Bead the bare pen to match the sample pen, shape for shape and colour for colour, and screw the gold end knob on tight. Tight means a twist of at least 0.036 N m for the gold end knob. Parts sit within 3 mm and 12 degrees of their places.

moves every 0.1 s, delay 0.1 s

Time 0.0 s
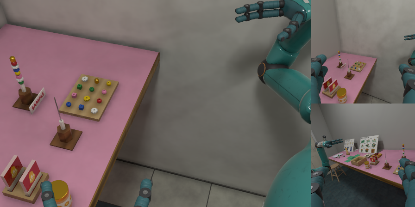C548 R561630430412507453454519587126t500425646i512574647m488574647e592699463 L478628319490507599599507510126t500575645i512426647m488426647e485696243

hold
B503502504
B512509514
B523518528
B532526540
B538530547
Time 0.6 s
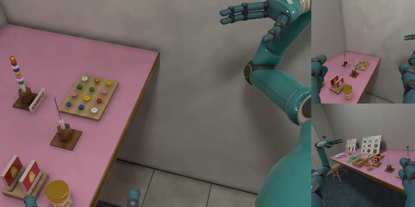C548 R548630427415506448450519584126t500425646i512574647m488574647e580699462 L471628312484507598598507516126t500575645i512426647m488426647e482696238

B540532550
B537531548
B532526541
B524519530
B513510516
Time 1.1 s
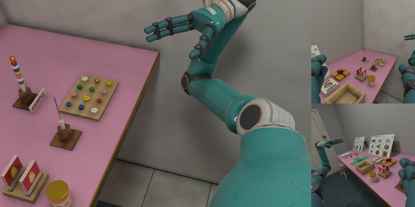C548 R505630412425507434436519574126t500425646i512574647m488574647e531699452 L449628285468507594595507532126t500575645i512426647m488426647e474696214

hold
hold
hold
hold
hold
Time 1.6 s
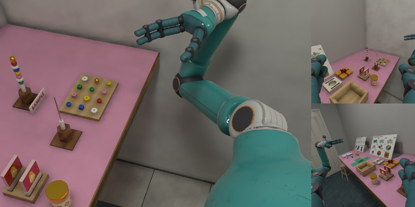C548 R503630411426507433435519573126t500425646i512574647m488574647e524699450 L449628283466507594594507534126t500575645i512426647m488426647e474696211

hold
hold
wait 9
R496505503504502498500t500508500i500492500m500492500e511501505
R492510507509504497500t500512500i500488500m500488500e524501510
R489515510512505495500t500511500i500489500m500489500e533500513
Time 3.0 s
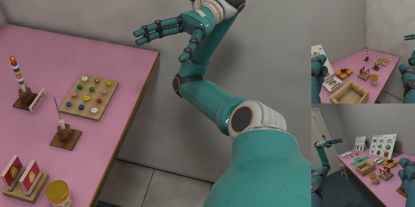C548 R502631411426509434436519574126t500427646i512571647m488571647e526699451 L448628283466507594594507534126t500575645i512426647m488426647e473696210

R487518511514506494500t500508499i500490499m500490499e537498513
R485519512516507494500t500507500i500489500m500489500e540494513
R485519512516507494500t500506500i500489500m500489500e543490513
R485519512515507493500t500506500i500488500m500488500e539487511
R485519512515508493500t500507500i500489496m500489496e528486508
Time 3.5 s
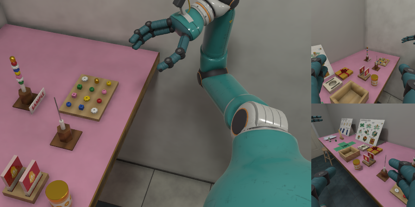C548 R494642417421533448446503584093t500442646i512553647m488553647e546697458 L448628283466507594594507534126t500575645i512426647m488426647e473696211

R484519512516508494500t500508499i500489491m500489491e517487506
R484520512516507494500t500508500i500487485m500487485
R484519511516507494500t500509497i500488488m500488488
R484519511516507494500t500509493i500489493m500489493
R484519512515507494500t500509489i500490497m500490497
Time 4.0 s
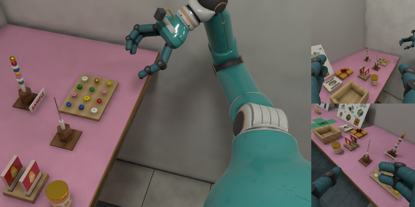C548 R485653424421554472457483589061t500454645i512532633m488532633e555690461 L448628283466507594594507534126t500575645i512426647m488426647e473696210

R484520511515507494500t500512487i500489499m500489499
R484520511516508494500t500511491i500495500m500495500
R484519511516508494500t500508495i500495500m500495500
R484520511515507493500t500506499i500496500m500496500
R483520511515507493500t500505500
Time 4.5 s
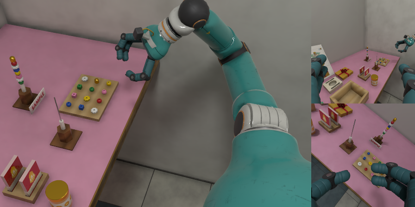C548 R477663431426567498465464586033t500470630i512521631m488521631e559681463 L448628283466507594594507534126t500575645i512426647m488426647e473696210

R483519510516507494500t500508500
R484517508516507495500
R487514507513506495500t500505500e497466499
R489513505511505495500t500500499i500499500m500499500e492468497
R489513506508504494500t500499500e489474497
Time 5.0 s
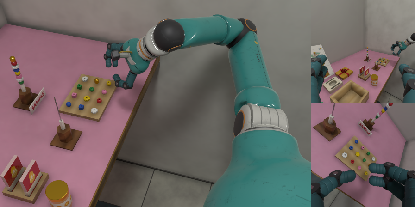C548 R468675437437572529470443576020t500480630i512517631m488517631e559662463 L448628283466507594594507534126t500575645i512426647m488426647e473696210

R486516510500502490500t500501499i500498499m500498499e481494499
R483521513493500486500t500501500i500501500m500501500e474517502
R482523514490499485500t500503500i500501500m500501500e469524501
R483521513490499485500
R484519512490500484500
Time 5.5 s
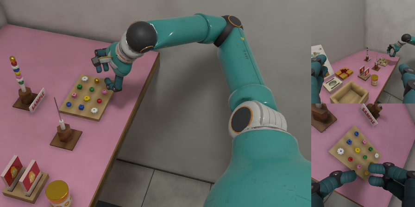C548 R461684444453583530462451578018t500481629i512516630m488516630e548662463 L448628283466507594594507534126t500575645i512426647m488426647e473696211

R484518511490500484500e468509494
R484519511490499484500e470503493
R484519512491500485500e471500492
R483519511491500485500e469500490
R484517511491500485500e468498488
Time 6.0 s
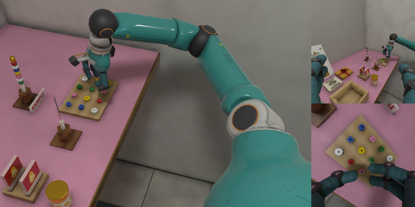C548 R453695450480597513451479585017t500483629i512517630m488517630e531667460 L448628283466507594594507534126t500575645i512426647m488426647e473696210

R486516509492500487500e472498488
R490512507494500491500e480495491
R495506504497500495500
hold
hold
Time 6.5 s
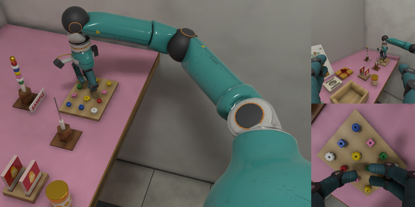C548 R448702454501600500450500586017t500483629i512517630m488517630e518665454 L448628283466507594594507534126t500575645i512426647m488426647e473696211

R502504504
R503508508500501501500e508498504
R503510510500502501500e508497504
R503508509500502501500e506498503
R502506505e504500502
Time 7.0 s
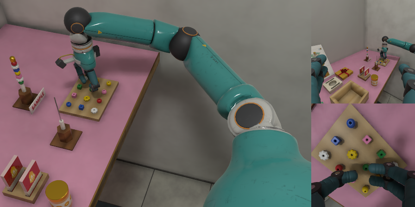C548 R449705457500600500451500587017t500483629i512517630m488517630e521665455 L448628283466507594594507534126t500575645i512426647m488426647e473696211

Re502500501
hold
R500498500
hold
hold
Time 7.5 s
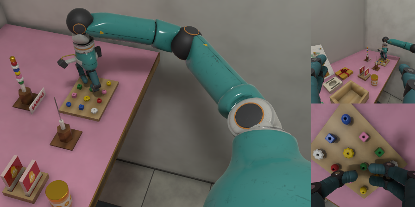C548 R449706459499600500451500587017t500483629i512517630m488517630e522665456 L448628283466507594594507534126t500575645i512426647m488426647e473696211

R500504500
R501509501
R501511501
R500511500
R500510500
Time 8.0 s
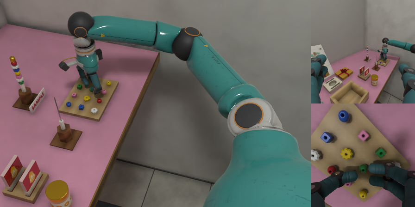C548 R449710459499600500452500587017t500483629i512517630m488517630e522666456 L448628283466507594594507534126t500575645i512426647m488426647e473696211

R500509500
R500506500
hold
hold
Rt500504500i500496500m500496500
hold
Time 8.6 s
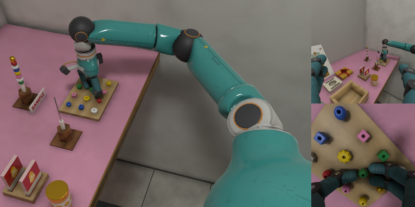C548 R449713459499600500451500587017t500483629i512517630m488517630e523667456 L448628283466507594594507534126t500575645i512426647m488426647e473696211

Rt500504500i500495500m500495500
Rt500503500i500495500m500495500
Rt500498500i500500501m500495500
Ri500501500m500495500
Rm500495501
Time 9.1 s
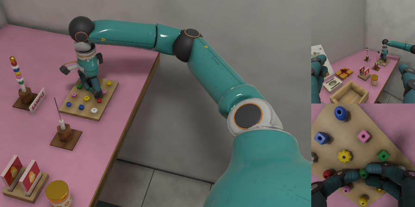C548 R449713459499600500451500587009t500485630i512513631m488509630e523667456 L448628283466507594594507534126t500575645i512426647m488426647e473696211

Rt500501500i500499499m500498500
Rt500503499i500497499m500500499
Rt500505498i500496498m500499498
R500499500i500496499
R500495500t500503499
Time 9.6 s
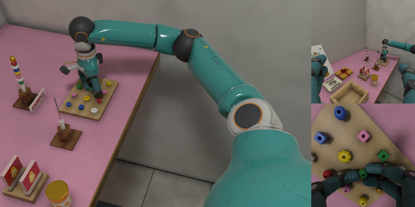C548 R449713459499600500451500587006t500486629i512512630m488506630e523667456 L448628283466507594594507534126t500575645i512426647m488426647e473696211

R500490500
R500483500i500496498
R499475497m500499500
R496467486e492483496
R493463474501500499500e489475493
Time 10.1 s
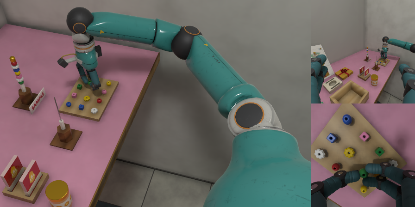C548 R449704458499600500452500587005t500487629i512512631m488506630e522665456 L448628283466507594594507534126t500575645i512426647m488426647e473696211

R491462467e487470490 Le500500500
R490462463e486468488 Le500500501
R490464462e486469486
R490464461e484467483
R490464461e484465480
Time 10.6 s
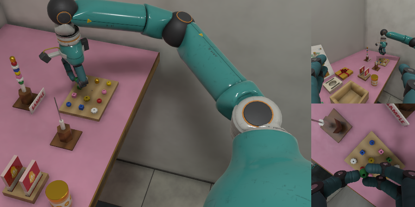C548 R444684439500600500452499588005t500487629i512512631m488506630e515649450 L448628283466507594594507534126t500575645i512426647m488426647e473696211

R489465461e484469478
R489469462e485474478
R490476464e486476478
R493485471e490480482
R495493479
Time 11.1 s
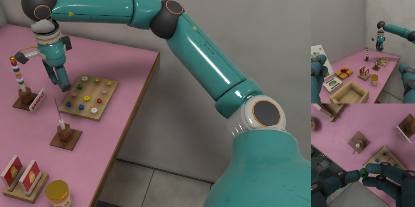C548 R438668419500600500452500588005t500487629i512512631m488506630e507633439 L448628283466507594594507534126t500575645i512426647m488426647e473696211

R497498490
hold
R500500500500500500500
hold
R500501500
R499502500
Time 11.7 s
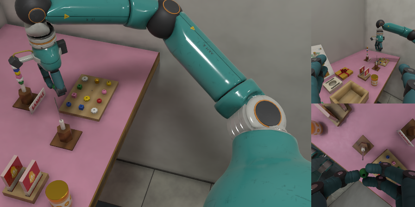C548 R437667415500600500452500588005t500487629i512512631m488506630e505630436 L448628283466507594594507534126t500575645i512426647m488426647e473696211

R498504499
R498505499
R498505499
R498504498
R497505498
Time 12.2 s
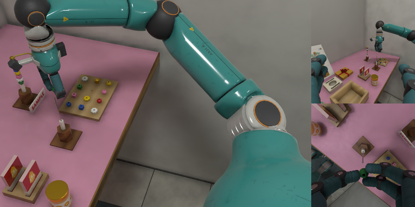C548 R436669414500600500452500588005t500487629i512512631m488506630e504631436 L448628283466507594594507534126t500575645i512426647m488426647e473696211

R497505498
R498505499
R498505499
R498505499
R499505499
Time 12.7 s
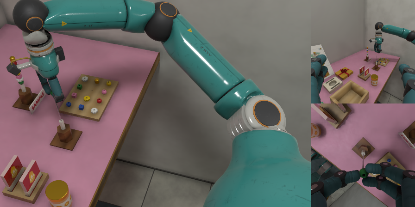C548 R435671414500600500452500588005t500487629i512512631m488506630e503632435 L448628283466507594594507534126t500575645i512426647m488426647e473696211

R500505499
R500505500
R500505500
hold
hold
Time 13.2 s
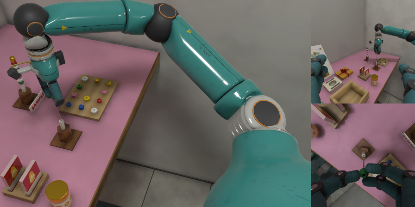C548 R435674413500600500452500588005t500487629i512512631m488506630e503634436 L448628283466507594594507534126t500575645i512426647m488426647e473696211

Rt500502500i500495498
hold
R500501500
R500506500
R500513500
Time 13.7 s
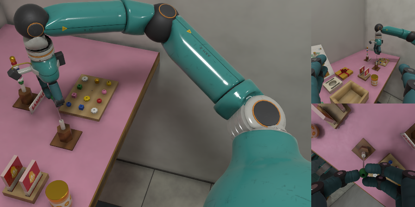C548 R435674413500600500452500588005t500487630i512511631m488506630e503634436 L448628283466507594594507534126t500575645i512426647m488426647e473696211

R500522501
R500530501
R500531500t500504498m500499499
R499527500
R499518500
